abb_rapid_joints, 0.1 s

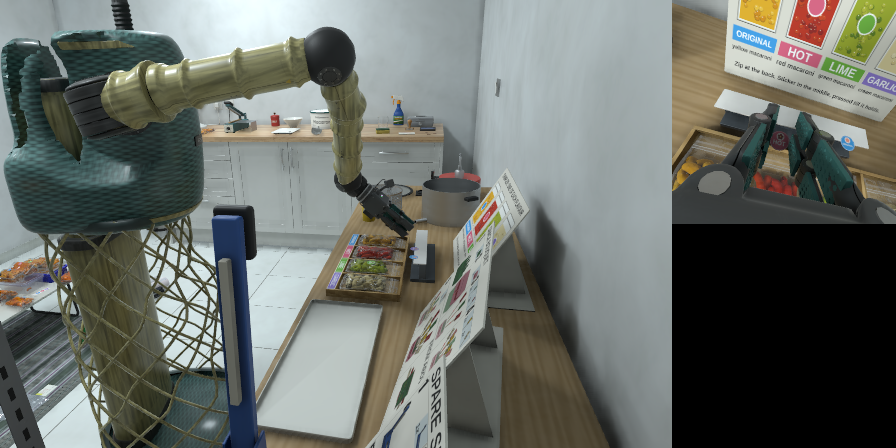R joints 103 7 43 104 40 68 134, 792 37 110, 74 -14 -65, -19 -98 0, 24. Torso joints 773. Camera 610 -1231 599, -2 94 -35, 100 1 -4
MoveAbsJ [102.7,7.1,43.0,104.0,40.1,67.8,133.6], vmax, fine, tool0;
g_MoveTo 23.7;
Set_torso [772.9];

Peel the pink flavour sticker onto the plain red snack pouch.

MoveAbsJ [102.7,6.5,42.7,108.2,39.6,71.4,137.3], vmax, fine, tool0;
g_MoveTo 22.9;
